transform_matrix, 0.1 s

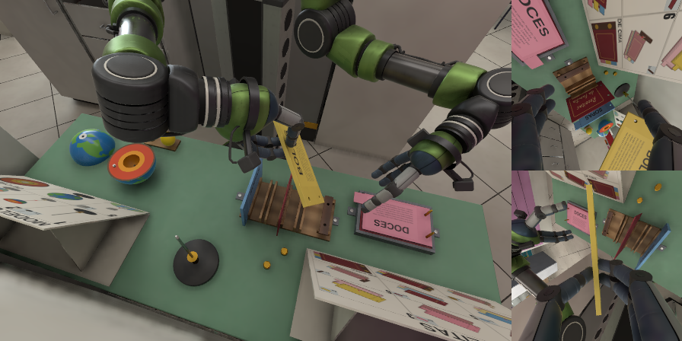R 418 333 314, -42 39 -82, 44 -70 -56, 1, tips 0 -10 145, 12 8 146, -12 8 147. L 359 512 204, 37 -42 -83, 87 -15 46, 119, tips 0 69 145, 12 -68 146, -12 -68 147. Base. Camera 684 419 653, -49 -26 -83, -45 89 -1
right matrix: 0.793 0.440 -0.422 0.418 0.596 -0.703 0.387 0.333 -0.127 -0.558 -0.820 0.314; gripper: 0.001; thumb: 0.000 -0.010 0.145; index: 0.012 0.008 0.146; middle: -0.012 0.008 0.147
left matrix: 0.322 0.873 0.365 0.359 0.893 -0.152 -0.423 0.512 -0.314 0.462 -0.829 0.204; gripper: 0.119; thumb: 0.000 0.069 0.145; index: 0.012 -0.068 0.146; middle: -0.012 -0.068 0.147
base: 0.000 0.000 0.000

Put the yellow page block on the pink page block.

right matrix: 0.793 0.440 -0.422 0.418 0.596 -0.703 0.388 0.332 -0.126 -0.559 -0.819 0.314; gripper: 0.000; thumb: 0.000 0.010 0.134; index: 0.012 -0.011 0.136; middle: -0.012 -0.011 0.137
left matrix: 0.464 0.782 0.416 0.378 0.817 -0.197 -0.542 0.477 -0.342 0.591 -0.730 0.236; index: 0.012 -0.067 0.146; middle: -0.012 -0.067 0.147
